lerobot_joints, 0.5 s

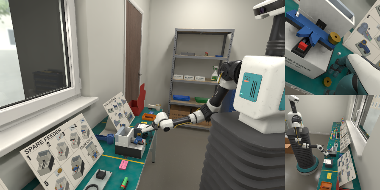R joints -9 28 85 5 -46 38, 385 -459 783, 0 0 -100, 87 -49 0, 35, tips 15 22 124, 24 71 126, 6 72 125, -10 41 66, -21 39 59. Torso joints 451. Base. Camera 623 529 1424, -19 -94 -27, -98 18 4
{"j1.pos": -8.6, "j2.pos": 27.6, "j3.pos": 85.2, "j4.pos": 5.3, "j5.pos": -45.6, "j6.pos": 38.1, "grip.pos": 36, "thumb_x.pos": 14.8, "thumb_y.pos": 21.8, "thumb_z.pos": 124.3, "index_x.pos": 24.1, "index_y.pos": 71.1, "index_z.pos": 125.7, "middle_x.pos": 6.1, "middle_y.pos": 71.5, "middle_z.pos": 125.1, "ring_x.pos": -9.6, "ring_y.pos": 40.7, "ring_z.pos": 66.2, "little_x.pos": -21.3, "little_y.pos": 38.7, "little_z.pos": 59.3, "t1.pos": 451.4, "forward.pos": 0.0, "left.pos": 0.0, "turn_left.pos": 0.0}

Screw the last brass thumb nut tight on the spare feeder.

{"j1.pos": -7.5, "j2.pos": 26.3, "j3.pos": 81.5, "j4.pos": 5.0, "j5.pos": -42.6, "j6.pos": 36.4, "grip.pos": 36, "thumb_x.pos": 14.9, "thumb_y.pos": 21.8, "thumb_z.pos": 124.3, "index_x.pos": 24.1, "index_y.pos": 71.1, "index_z.pos": 125.7, "middle_x.pos": 6.1, "middle_y.pos": 71.5, "middle_z.pos": 125.1, "ring_x.pos": -9.7, "ring_y.pos": 40.9, "ring_z.pos": 65.7, "little_x.pos": -21.2, "little_y.pos": 38.6, "little_z.pos": 59.2, "t1.pos": 451.4, "forward.pos": 0.0, "left.pos": -0.1, "turn_left.pos": 0.0}
